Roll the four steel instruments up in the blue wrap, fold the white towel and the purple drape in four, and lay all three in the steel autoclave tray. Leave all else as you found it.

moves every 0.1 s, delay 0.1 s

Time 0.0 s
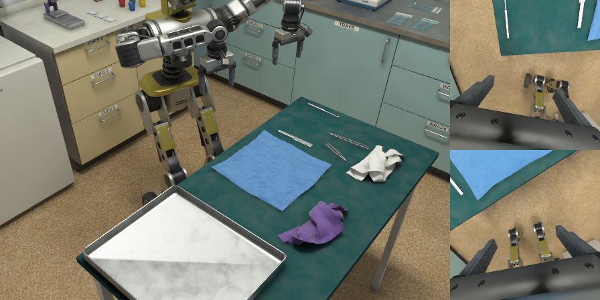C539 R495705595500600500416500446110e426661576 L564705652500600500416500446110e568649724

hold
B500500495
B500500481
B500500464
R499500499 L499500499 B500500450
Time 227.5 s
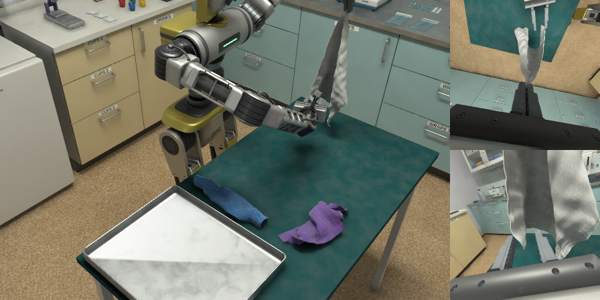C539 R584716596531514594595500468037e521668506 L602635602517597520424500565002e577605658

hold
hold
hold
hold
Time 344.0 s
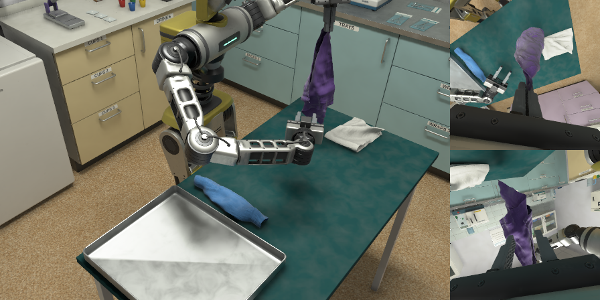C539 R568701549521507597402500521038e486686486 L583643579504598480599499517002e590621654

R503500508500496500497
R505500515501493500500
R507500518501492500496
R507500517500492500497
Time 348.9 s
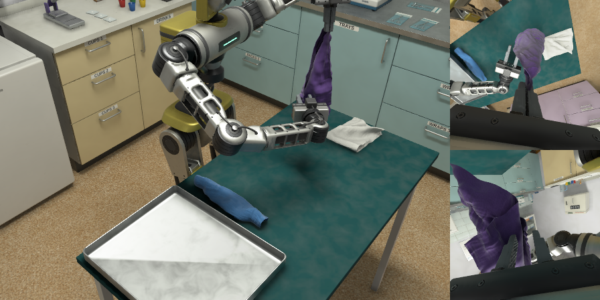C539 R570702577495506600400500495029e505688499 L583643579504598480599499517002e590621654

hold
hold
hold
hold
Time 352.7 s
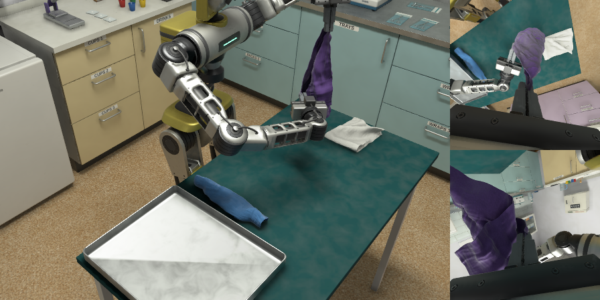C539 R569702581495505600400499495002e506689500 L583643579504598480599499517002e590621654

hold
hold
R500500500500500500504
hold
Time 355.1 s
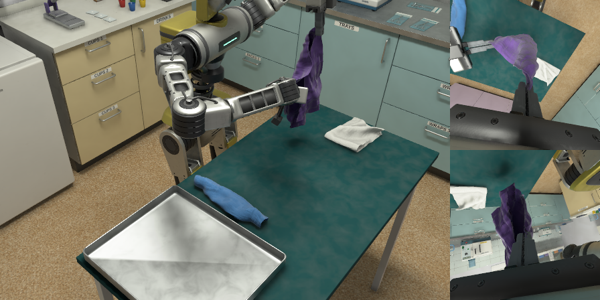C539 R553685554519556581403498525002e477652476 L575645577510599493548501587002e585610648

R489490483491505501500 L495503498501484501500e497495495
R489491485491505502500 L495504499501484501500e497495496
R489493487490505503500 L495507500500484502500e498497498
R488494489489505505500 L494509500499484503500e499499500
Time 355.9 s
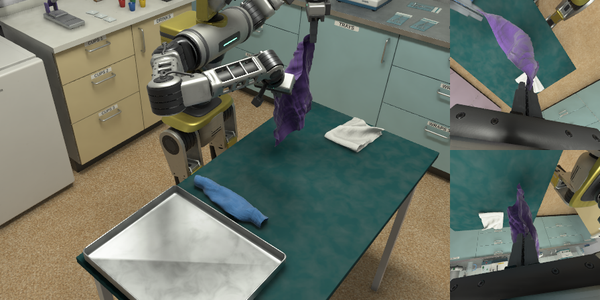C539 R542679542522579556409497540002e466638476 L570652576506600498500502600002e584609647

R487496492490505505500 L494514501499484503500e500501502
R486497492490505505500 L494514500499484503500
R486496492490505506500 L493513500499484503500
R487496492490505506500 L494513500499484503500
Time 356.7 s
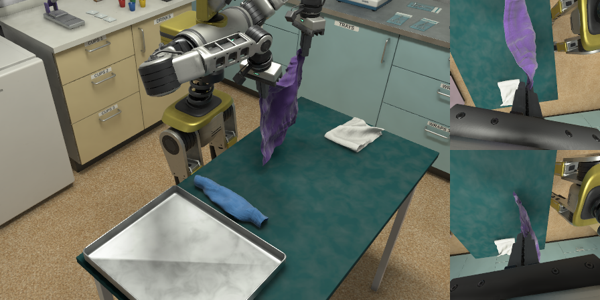C539 R530675535513596526417497555002e464627480 L565664576497600495452503588002e584610649

R487496492490505506500 L494513500500484503500
R487496492490505505500 L494513500499484503500
R486497492490505505500 L494514500499484503500
R487497492491505506500 L494512501499485503500
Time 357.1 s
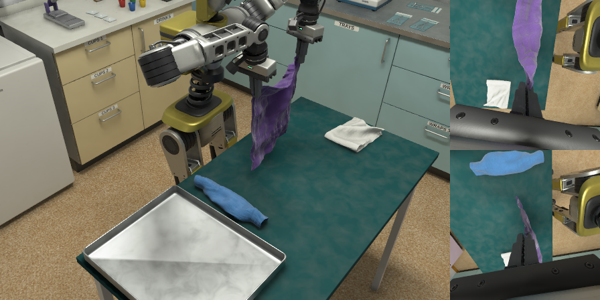C539 R524674532507599510422499562002e464622482 L562670576494600493432501573002e584610650

R493498495494503504500e501490505 L496507501499491502500
R498499499 L499502500500497501500
hold
hold
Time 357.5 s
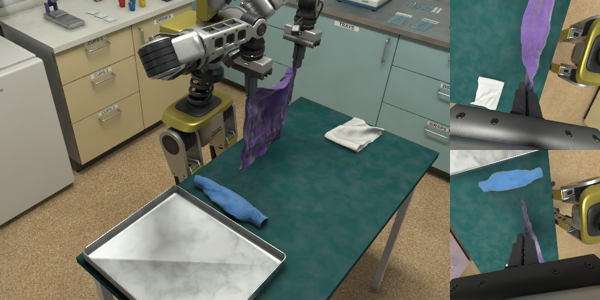C539 R521673530502600502424500565002e464619483 L561673577492599492424499565002e584611650

hold
hold
hold
hold
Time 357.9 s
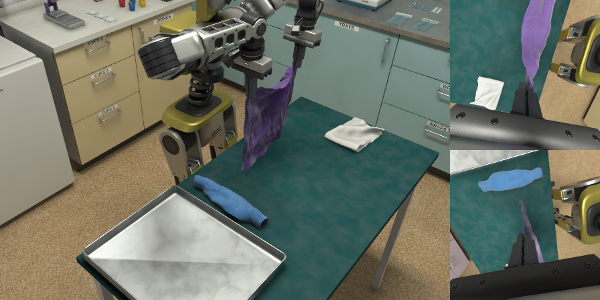C539 R521673530502600503424500565002e464619483 L561673577492599492424499565002e585611650

hold
hold
hold
hold
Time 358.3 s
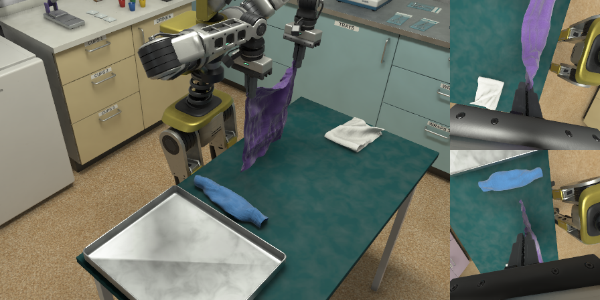C539 R521673530502600503424500565002e464619483 L561673577492599492424499565002e585611650

hold
hold
hold
R502506498 L504503501
R505511497 L509506502500500499500
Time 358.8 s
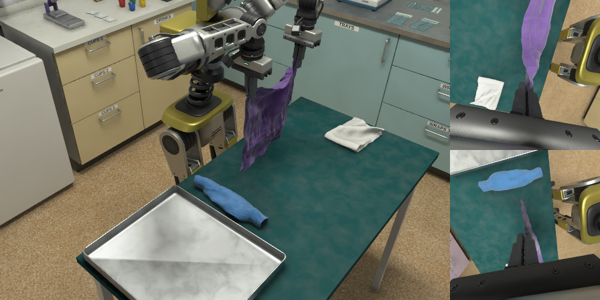C539 R521673530502600503424500565002e464620483 L561673577492599492424499565002e585611650

R507513496 L511508502
R508513495 L512508501e501502502
R510514494 L513509498
R511513493 L514509495
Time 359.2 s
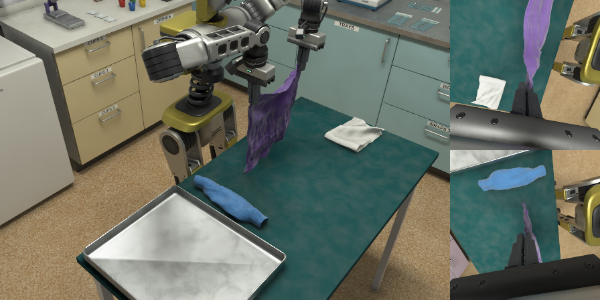C539 R524679528502600503424500565002e467622482 L566676577493599492424500565002e586613651

R513512492 L515510493
R514511490500500499500 L515510492
R513510490 L514510491499500499500
R513508490 L514508490
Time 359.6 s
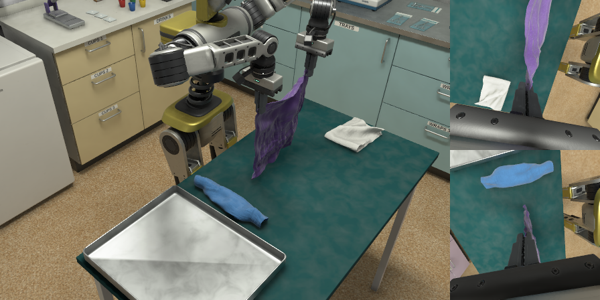C539 R530684524503600503424500565002e470625481 L572681574493599492424500565002e588616648

R513507489499500499500 L514507490499499499500
R513507489 L514507489499499499500
R513506489499501499500e505500501 L514506489499500498500e501501490
R513506490499500499500 L513507489e501500490
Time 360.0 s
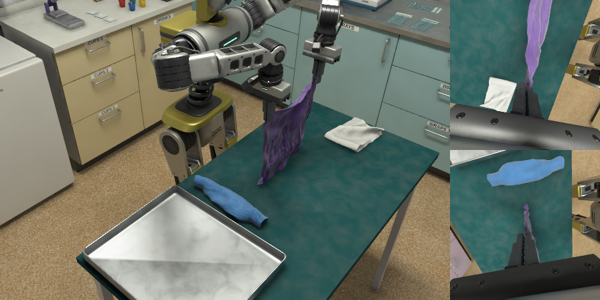C539 R536688519503600502424501565002e473627481 L578684569495599491424502565002e590617644

R512507490499500498500 L513507489
R513508489 L514508488499500499500
R513510489499500499500 L514510488
R513511489498500499500 L514512489499499499500
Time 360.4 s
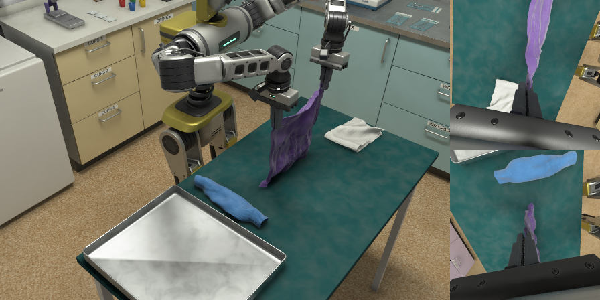C539 R541691514505600501424503565002e475628481 L584687564496599490424504565002e591619639

R512513490 L514514489498499498500
R513513490499500498500 L513514489
R513514489499500498500 L514514489499500498500e502505489
R513514489499501498500 L514515489499500498500e502505488
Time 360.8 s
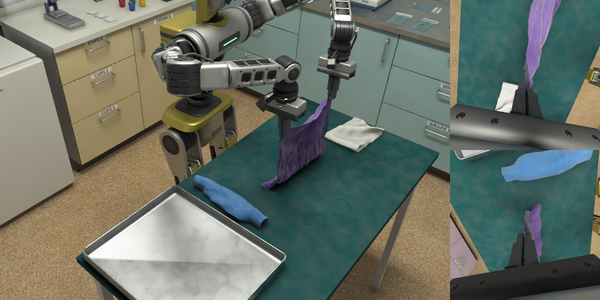C539 R547697510507600499424506565002e479631480 L591694559498599488423506564002e592623635

R513514490499500498500 L513515489e503508489
R512515490499500498500 L513515489499500499500e503509489
R512516489 L514517489498500498500e503510489
R512517490499500499500 L513518489e503511489
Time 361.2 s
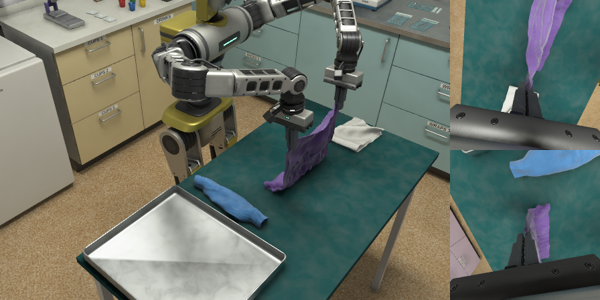C539 R553704505509600498425509565002e482635480 L597700554500599487424509564002e594627630

R513518490498500499500 L513519489499499499500e503512488
R512519490 L513519489499499499500e502512488
R512519490499500498500 L513519490499500499500e502512488
R512519490499500498500 L513519490499500498500
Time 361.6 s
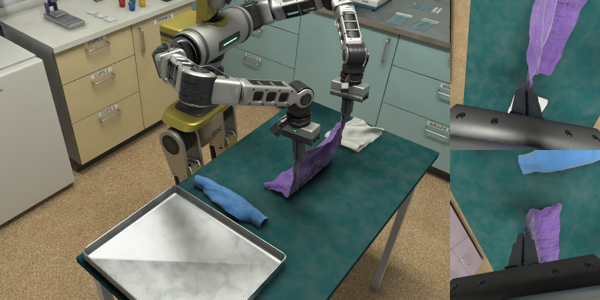C539 R558712500510599496425510565002e487639481 L602709549502599485423511563002e595632624

R512518490 L513520490
R512519490499500499500 L513520490499500499500
R512518490 L513519489498500499500
R511518491499500499500 L512519489
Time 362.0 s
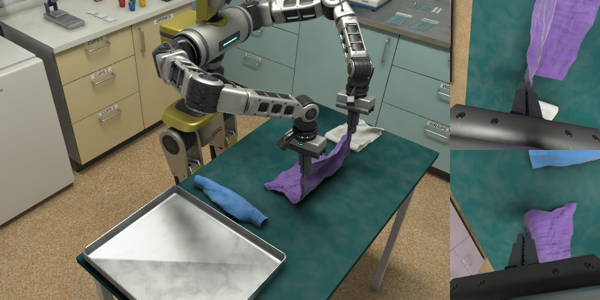C539 R563720496512599495425513565002e491644481 L608718544503599484424513563002e595639619

R511517491499500498500 L512518490499499499500
R511516490499500498500 L512517490499500498500
R512516491 L511516490499500498500
R511516491499501499500 L511517491e496511487
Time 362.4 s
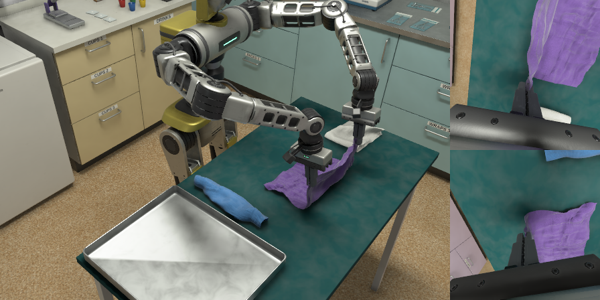C539 R568727492514599494425515565002e494648482 L613725540505598483424515563002e595644615

R511515491498500498500 L512517491499500499500e496513489
R511515491 L511516491498500498500e498516488
R511515491499500499500 L511516491
R511515491499501499500 L512516491499499499500
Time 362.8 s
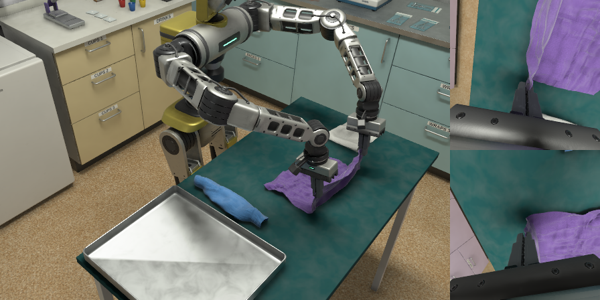C539 R573735487516598492425517564002e499654485 L618733535507598481424517563002e593653608

R511516491 L511517490499499499500
R510514492499500499500 L510516491
R506508495 L507510495499500499500
R502502498
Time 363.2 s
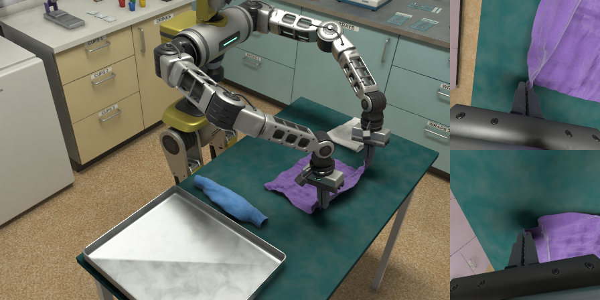C539 R578741483516598491426519564002e503658487 L623741531508598480424519562002e590660603

R500500501500500499500
hold
hold
hold
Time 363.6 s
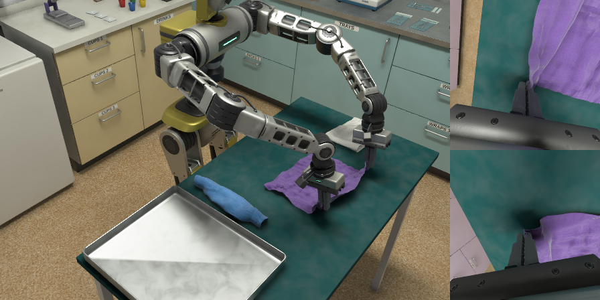C539 R578742483517598490426519564002e502658487 L623741531508598479424519562002e590660603

R496490502 L497491502
R492481504 L494481505
R490477505 L492478506
R490478506500500501500 L492479506e505481509
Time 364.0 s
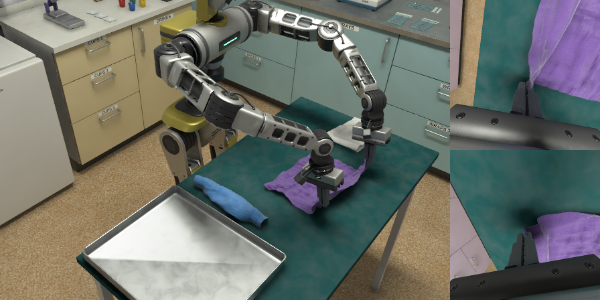C539 R576736485517598490426520564002e499654485 L622735533509597479424520562002e593654607

R490479506e492482496 L492481506501500501500e503481508
R489481507 L491482508e503482510
R488484510 L488484509500501499500e504483513
R485488512499501499500 L487488511499501498500e504483516
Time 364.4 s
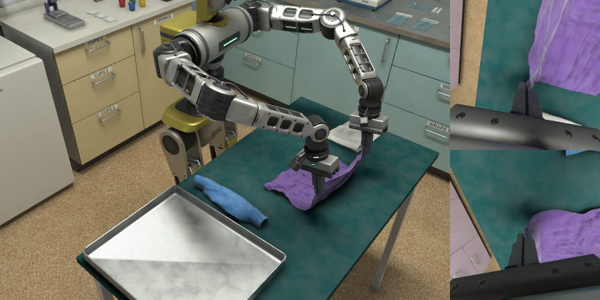C539 R571727488517598490426519564002e494647483 L618727536508598480424519562002e594646612

R484489513499502498500 L486490512499501498500e503483516
R483491513499502498500 L485492513499502498500e502484516
R483494514499501498500 L484494513e503491517
R483496515499501498500 L484496513499501498500e504496518
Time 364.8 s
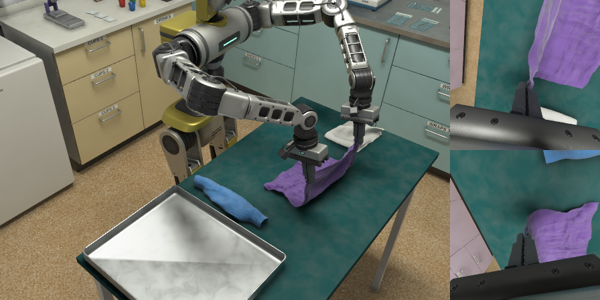C539 R564723494520597488428522566002e488642481 L611723541511597478426523564002e596640619

R483501515498502498500 L484501513498501497500
R483506514498502497500 L484506513497501497500e503499516
R482510514498502497500 L484510514497501497500e504505516
R482512514497501497500 L484512514498501496500e503505513
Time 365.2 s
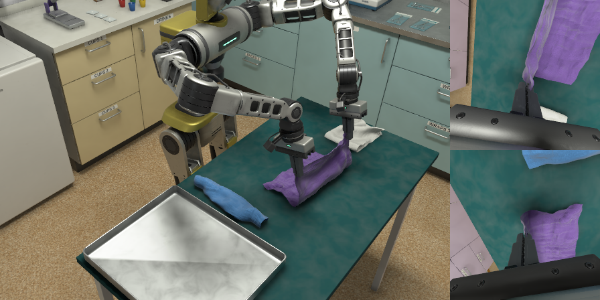C539 R556724500523596485431527567002e484642479 L604724547515596474428528564002e597640627

R483513514497501496500 L484513513498501496500e502503510
R483514513498502496500 L485514512497501496500e503509510
R485515512498502496500 L487515511497501496500e504516512
R488516511497502496500 L488516510497501496500
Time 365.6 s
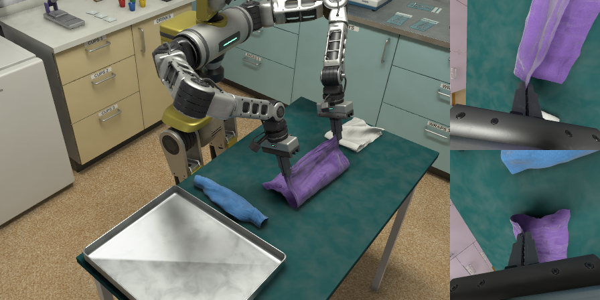C539 R549729506528594481434533567002e483644478 L598729553520594471431534563002e598642630

R489517510497502496500 L489517509497501496500
R489518509497501496500 L490518508497501495500
R490518508497501496500 L492518508497501495500
R491516507497501496500 L492517507498501496500
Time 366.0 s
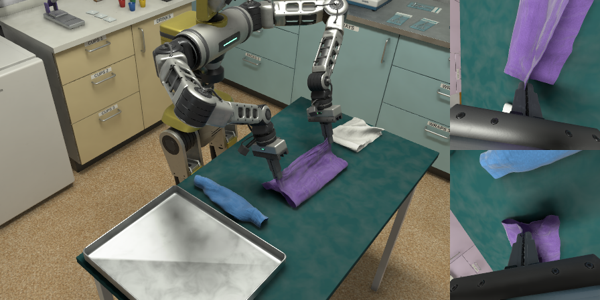C539 R544738511534591475438541567002e484652478 L592737557526590465435543563002e599650634

R493514506498501496500 L493515506498500497500
R495513505498501497500 L495513504498500498500
R496512503 L496511503498500498500
R497511502499500499500 L497511503499500498500
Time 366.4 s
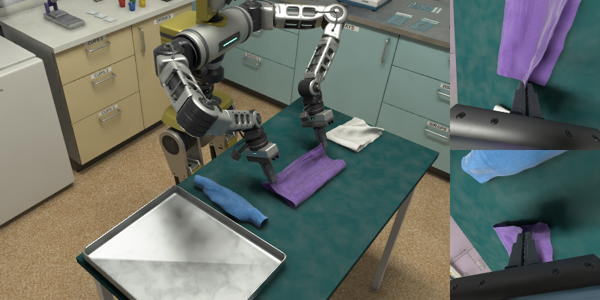C539 R541744514538588472441546566002e485658478 L590744559530588463437547561002e600656634

R497511502499500498500e498515501 L497511502499500498500
R497510502498500498500e496517500 L497510502498500498500
R498506501
L500502501
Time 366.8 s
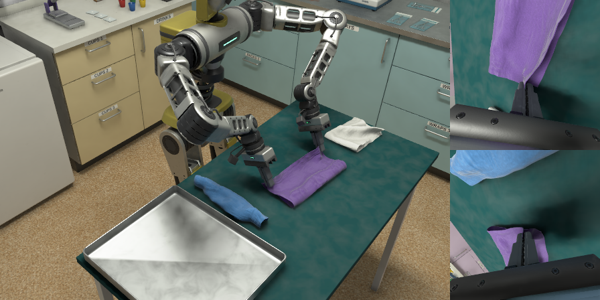C539 R539748515540587470442549565002e484664479 L588748561532586461438550560002e599660635

hold
L500500500
R500500500500500500510 L500499500500500500510
R500499500500500500508 L500499500500500500508
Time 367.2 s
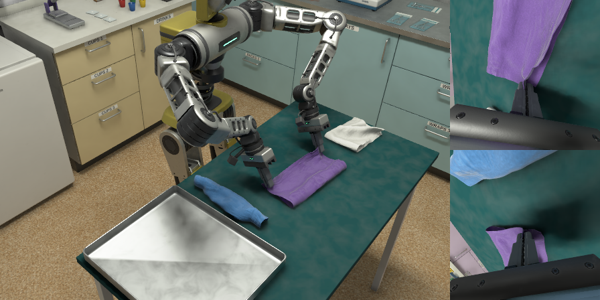C539 R539748515540587470442549565012e484664479 L588748561532586461438550560012e599660635

R500498500500500500507 L500498500500500500507e500502503
R500498500 L500498500
R499497500500500500518 L500498501500500500509
R498495501 L498495502
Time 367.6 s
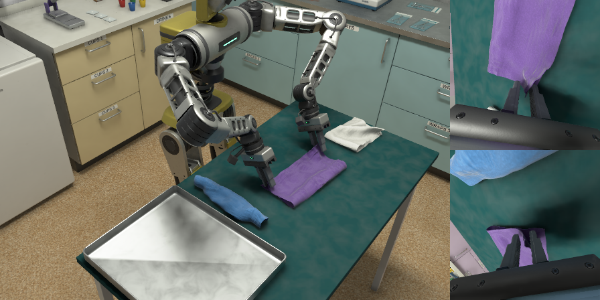C539 R539747515540587470442549565028e484663478 L588747561532586460438551560028e600661636

R497492502501500500506 L497492503501500500504
R495487504503502501500 L495487506502500502500
R493482506505505503506 L493482508503500504503
R492478507506506503500 L491477510503500504500
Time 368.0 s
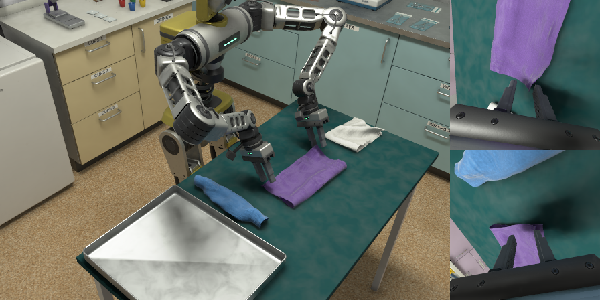C539 R537742516537589472444545569040e482660477 L586742563529588463437547561035e600656638

R491477508506505503500 L490477511503500504500
R494485505504503502500 L494486507
L498496502501500501500
L500500500
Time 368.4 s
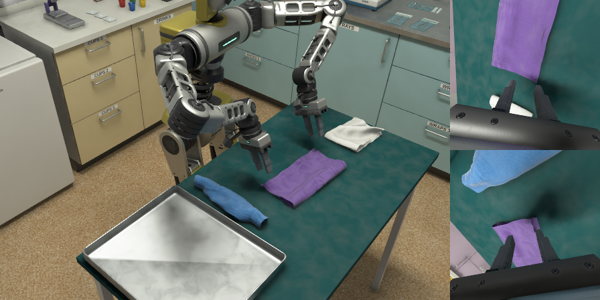C539 R535735518533591476446539575040e479657477 L583735567526590465435543563035e600651641

R500501500
R500500501501501500503 L500499502500500500503
R505498502503507501500 L501495512502500502500
R511495503505513502504 L502490522503500503500
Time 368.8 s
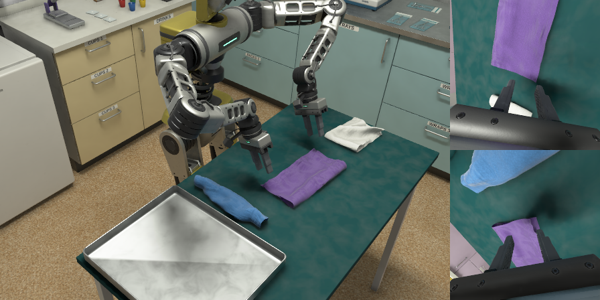C539 R536735519532592477450537578043e480657477 L584734569525591467435541563038e600650643

R513494504506515502500e514496505 L502487526503501504500e495493531
R513495504506515501503 L501487527504501505505e494496535
R513495504506515501500 L501487527504501505500
R512494504507516502503 L502487527504500504500
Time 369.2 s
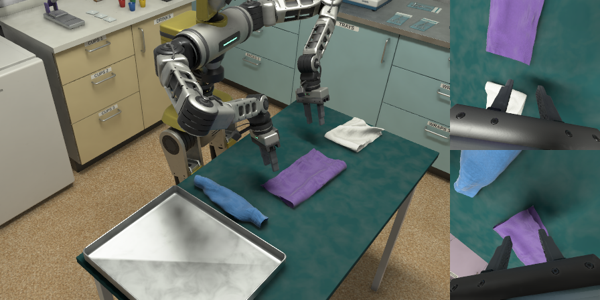C539 R541732520524595479469528591050e486656479 L585728581518594471433533566043e597647658

R512494504507516501500 L502487527504500504500e489500534
R513495504506515501504 L501487526503501504505e486506534
R513495504506515502500 L501488527504501504500e486501532
R513494504506515502503 L502487527504500504500
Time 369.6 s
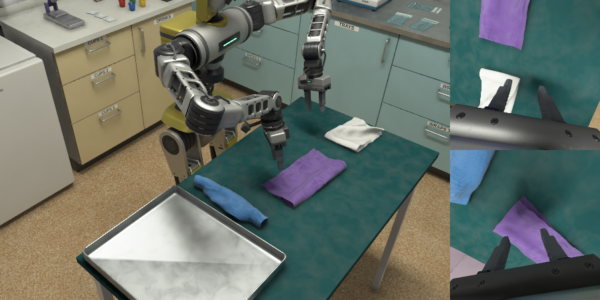C539 R547730522517597484491518598057e490657480 L585723593512596477432525569048e591648673

R513496504506515501500 L502487526504500504500
R513499505506515501500 L502489525504501505500
R513500504505515501500 L502489523503501504500
R514503505504515502500 L502490522503500503503
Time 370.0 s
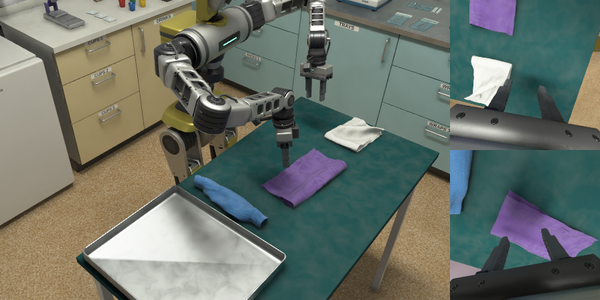C539 R552729524513599489511510599060e494657482 L586718602507598481431518570048e586648682

R514506505504515502500 L502490521503500503500
R514507505503515502503 L502491520502500503500
R514507505503516502500 L502491520502500503500
R514507505503516501500 L502491520503501503500
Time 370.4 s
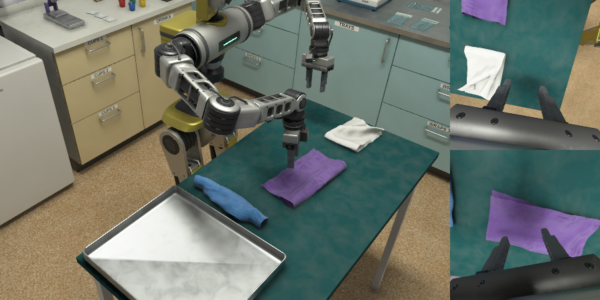C539 R559732526506599492537505593060e501661486 L587713613501599485430512571051e577652693

R514508505503515501500 L503491520503501503500
R514508506503515502500 L502491520503500503500
R515507506503515502500 L502491520503500503500
R515507505503515501500 L502491520502500503500
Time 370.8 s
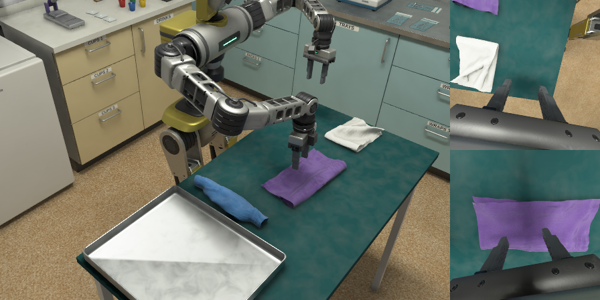C539 R566735529502600496558502581063e507665491 L588709622497599489431505572051e572655698

R514507505503515501500 L503490519502500502500
R513507505503514502500 L502491518503501502500
R508505503502509501500 L501495511502501502500
L500499504
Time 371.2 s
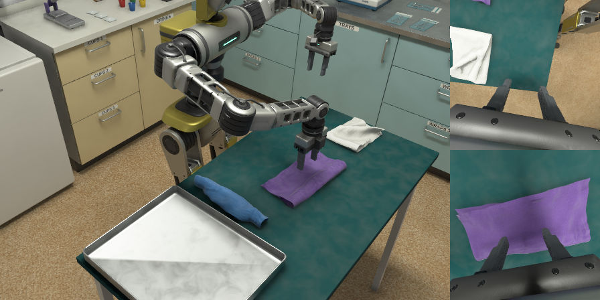C539 R571738531499600500573500568063e510668495 L589705629493599492431501573051e567657701

hold
hold
R502508499
R503516498500499500500
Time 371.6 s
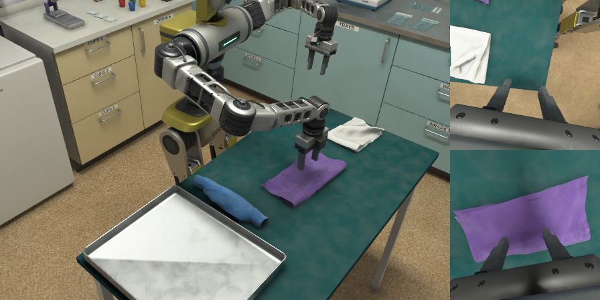C539 R571739530500600500573500568063e511668495 L589705629493599492431501573051e567657701

R503519498
R503518498
R502515499
R500512499
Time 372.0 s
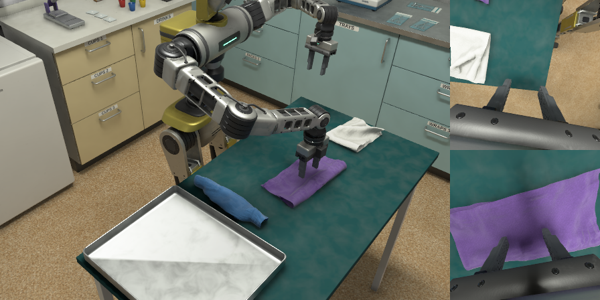C539 R572747530500600500572500569063e511672497 L589705629493599492431501573051e567657701

R500510500
R500509500e501501501
R500505500
hold
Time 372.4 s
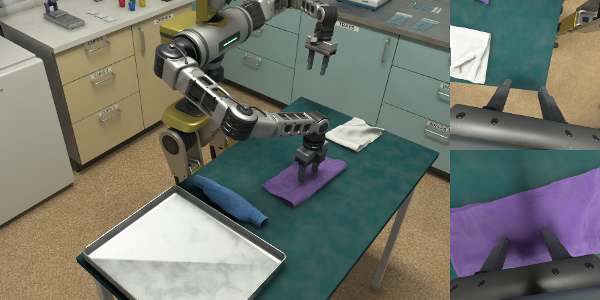C539 R572751529500600500572500569063e512674498 L589705629493599492431501573051e567658701

hold
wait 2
R500502500
R500503500
hold
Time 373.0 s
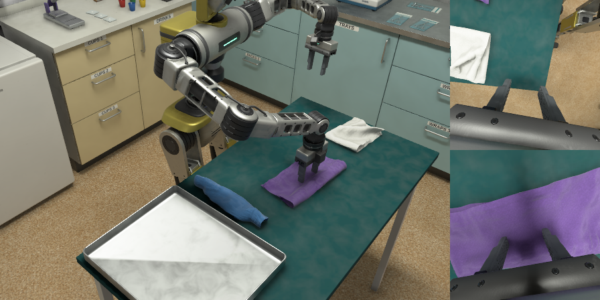C539 R572751529500600500572500569063e512674498 L589705629493599492431501573051e567658701

R500502500
R500503500
R500503500500499500496
R500503500
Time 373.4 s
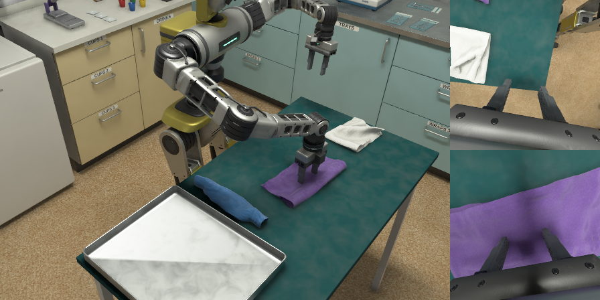C539 R573752529500600500572500569062e512674498 L589705629493599492431501573051e567658701

hold
R500503500
R500504500500500500494
hold
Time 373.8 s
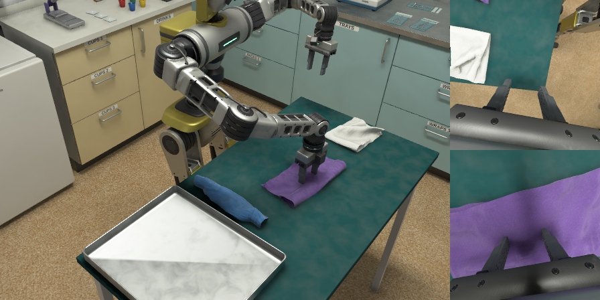C539 R573752529500600500572500570053e512674498 L589705629493599492431501573051e567658701

R499504500500500500495
hold
R499504500501500501495
hold
